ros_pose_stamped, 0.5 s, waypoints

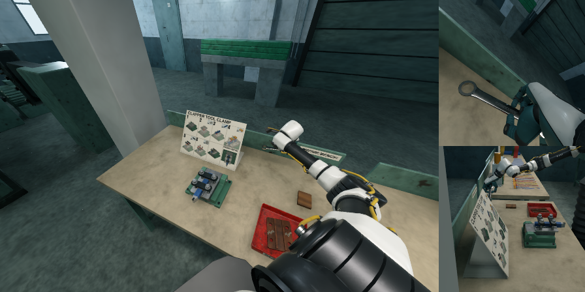R 385 -685 1013, -9 -4 -100, 49 -87 -1, 6, tips 17 31 107, 19 61 107, 6 44 64, -10 42 57, -22 42 51. Base. Camera 62 -53 1568, 65 -41 -65, -53 -85 0
pose: {position: {x: 0.3851, y: -0.6853, z: 1.0129}, orientation: {x: 0.967, y: 0.252, z: -0.049, w: 0.006}}
gripper: {position: 0.0062}
thumb: {thumb_x: 0.0175, thumb_y: 0.0313, thumb_z: 0.1067}
index: {index_x: 0.0186, index_y: 0.0607, index_z: 0.1074}
middle: {middle_x: 0.0064, middle_y: 0.0445, middle_z: 0.0638}
ring: {ring_x: -0.0101, ring_y: 0.0423, ring_z: 0.0566}
little: {little_x: -0.0218, little_y: 0.0418, little_z: 0.0513}
base: {forward: 0.0000, left: 0.0000, turn_left: 0.000}

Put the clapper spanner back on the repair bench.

pose: {position: {x: 0.3744, y: -0.7023, z: 0.9629}, orientation: {x: 0.966, y: 0.252, z: -0.052, w: 0.005}}
gripper: {position: 0.0000}
thumb: {thumb_x: 0.0175, thumb_y: 0.0343, thumb_z: 0.1047}
index: {index_x: 0.0191, index_y: 0.0565, index_z: 0.1057}
middle: {middle_x: 0.0065, middle_y: 0.0446, middle_z: 0.0638}
ring: {ring_x: -0.0096, ring_y: 0.0411, ring_z: 0.0578}
little: {little_x: -0.0212, little_y: 0.0409, little_z: 0.0520}
base: {forward: -0.0001, left: -0.0002, turn_left: 0.000}
